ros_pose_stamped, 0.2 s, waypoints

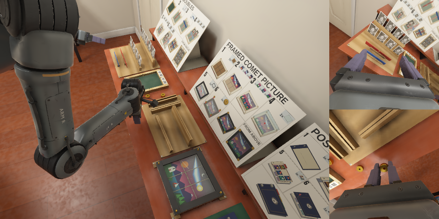R 239 -175 52, 0 0 -100, -71 -70 -1, 24. L 394 327 172, 80 -26 -53, -8 -94 34, 94. Base. Camera -54 -654 807, 44 45 -78, 71 -70 -1
right_pose: {position: {x: 0.2390, y: -0.1748, z: 0.0523}, orientation: {x: -0.923, y: 0.385, z: -0.001, w: 0.002}}
right_gripper: {position: 0.0238}
left_pose: {position: {x: 0.3944, y: 0.3271, z: 0.1721}, orientation: {x: 0.875, y: 0.042, z: 0.451, w: 0.173}}
left_gripper: {position: 0.0940}
base: {forward: 0.0000, left: 0.0000, turn_left: 0.000}

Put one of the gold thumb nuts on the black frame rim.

right_pose: {position: {x: 0.2227, y: -0.2137, z: 0.0595}, orientation: {x: -0.943, y: 0.334, z: 0.001, w: -0.001}}
right_gripper: {position: 0.0161}
left_pose: {position: {x: 0.3943, y: 0.3269, z: 0.1719}, orientation: {x: 0.875, y: 0.043, z: 0.451, w: 0.172}}
base: {forward: -0.0001, left: 0.0000, turn_left: 0.000}
